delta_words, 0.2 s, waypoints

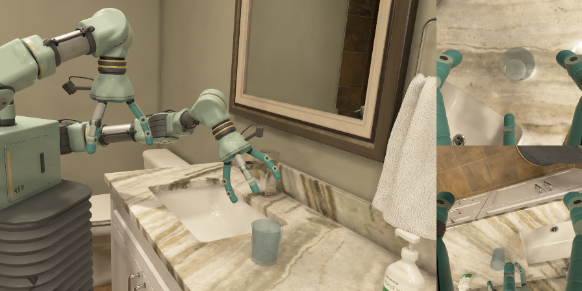R -229 205 844, 0 100 0, 29 0 96, 142, tips 0 -82 147, 71 41 147, -71 41 147. L 111 327 916, 52 79 -32, -12 -30 -95, 130, tips 0 73 146, 63 -36 147, -63 -37 147. Camera 1327, 1 24 97, 100 -5 0

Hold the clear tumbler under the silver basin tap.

R right 0 tipaway 0 L right 21 down 3 near 29 tipaway 0 close 1t500500500i499500500m501500500
